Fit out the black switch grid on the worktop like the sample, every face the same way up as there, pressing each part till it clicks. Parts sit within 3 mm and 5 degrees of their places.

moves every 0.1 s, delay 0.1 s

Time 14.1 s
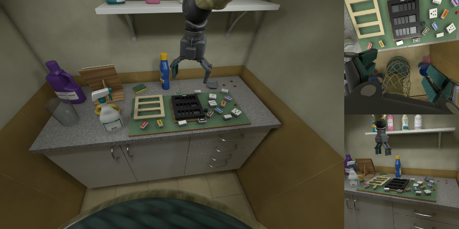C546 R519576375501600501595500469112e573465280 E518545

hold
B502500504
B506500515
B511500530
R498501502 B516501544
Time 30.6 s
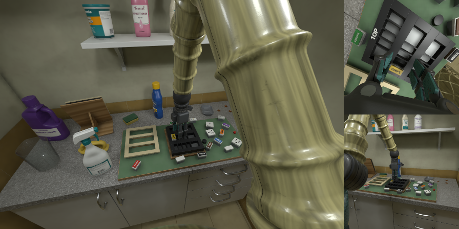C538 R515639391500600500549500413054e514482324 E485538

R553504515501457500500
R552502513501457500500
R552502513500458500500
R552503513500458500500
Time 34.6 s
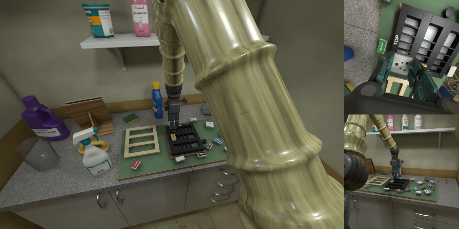C538 R503635405500600500519500402044e503487324 E485538

R501518500
R500519501
R500514501
R500513499
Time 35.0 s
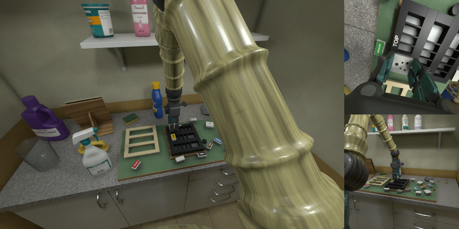C538 R503641405500600500519500402044e503490327 E485538

R500520500500501500500
R500522500
R500522500
R500518500
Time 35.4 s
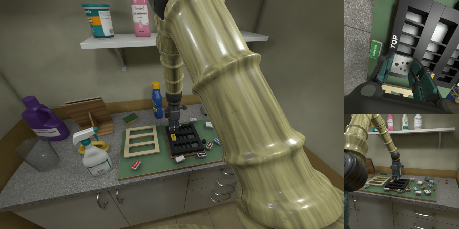C538 R503647405500600500518500402044e503494332 E485538

hold
hold
R500509501
R500501501500500500510
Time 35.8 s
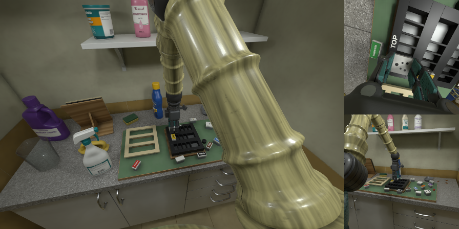C538 R503647406500600500518500402044e503494333 E485538

R500500501
R500499500
hold
R501496500500499500500
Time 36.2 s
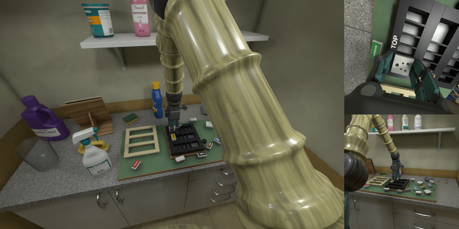C538 R503646405500600500518500402054e503494331 E485538

R510485505500496500500
R522475510500492500500
R538481516500487500500
R550494522500482500500
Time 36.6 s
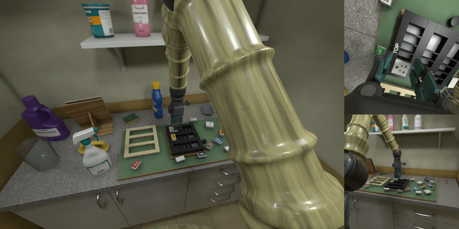C538 R510640408500600500527500404054e508490330 E485538

R556503526500480500500
R557504526500480501500
R556502524501480500500
R556501524501481500500
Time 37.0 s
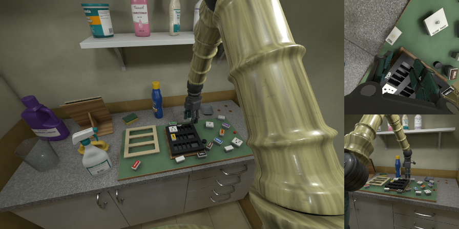C538 R534640418499600499554500416054e529491338 E485538

R556502525501481500500
R556503526501480500500
R556502525501480500500
R556502524501481500500
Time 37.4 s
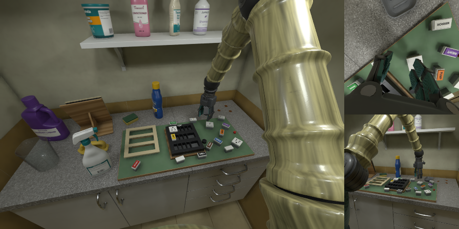C538 R559641429499600500577500436054e552495345 E485538

R555502524501481500500
R553502524500481499500
R545502520500484499500e539518506
R534501515501488500500e531514503
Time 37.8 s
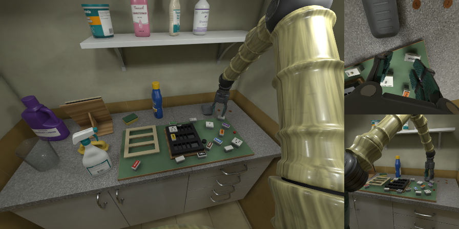C538 R583642439500600499592500460054e572503349 E485538

R519499508e516508502
R504499502501498499500e503502500
Re499499500
R498499499
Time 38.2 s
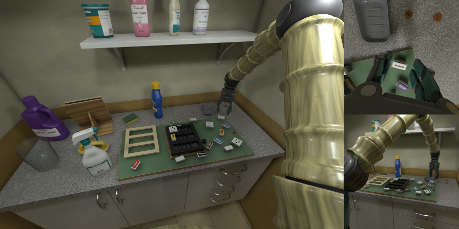C538 R590642442500600500595500468054e581507350 E485538

R500501499
R499515499500499500500
R497527498500498500500
R498522499
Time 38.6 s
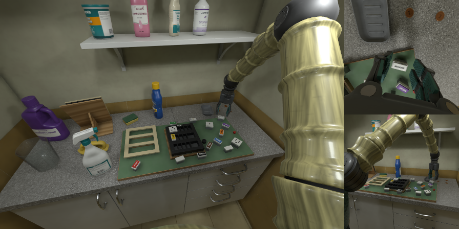C538 R590646442500600500595500469054e581509351 E485538

R499508499500500500480
hold
hold
R499500500
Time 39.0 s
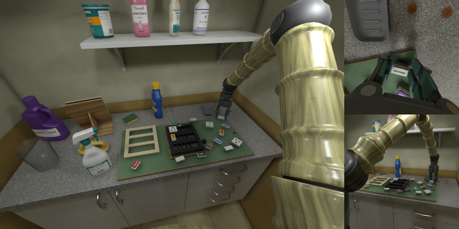C538 R589650442500600500595500469044e581512353 E485538

R500497500
R500480500
R498462498500501500500
R487455491500507500500
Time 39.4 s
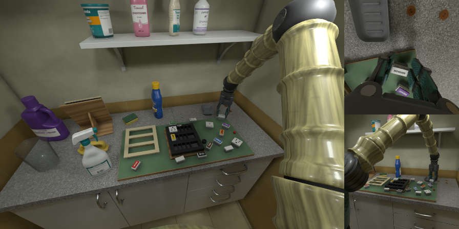C538 R589645441500600500595500469044e581510351 E485538

R475462483500514500500
R462479474499517500500
R454494468499518500500
R450501466499519499500
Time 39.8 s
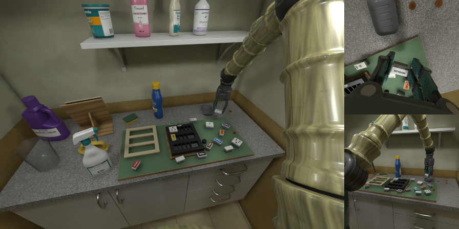C538 R577633433500600501587501450044e572496344 E485538

R450501466499519500500
R451501466499519500500
R451501465499519500500
R451501466499519500500
